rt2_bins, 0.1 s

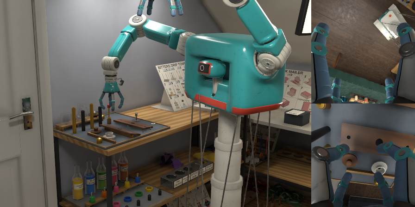R 368 -455 994, 0 0 -100, 28 96 0, 63, tips 0 -38 123, 38 0 123, 0 38 123, -38 0 123. L 501 241 1465, 0 0 -100, 0 -100 0, 126, tips 0 73 123, 73 0 123, 0 -73 123, -73 0 123. Base. Camera 1166 1363 1493, -49 -84 -24, -87 50 0

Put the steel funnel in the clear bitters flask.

0 130 114 132 128 128 125 128 128 128 128 128 128 128 128 128 128 128 128 128 127 129 128 128 128 128 0 128 128 128 128 128 128 128 128 128 128 128 128 127 128 129
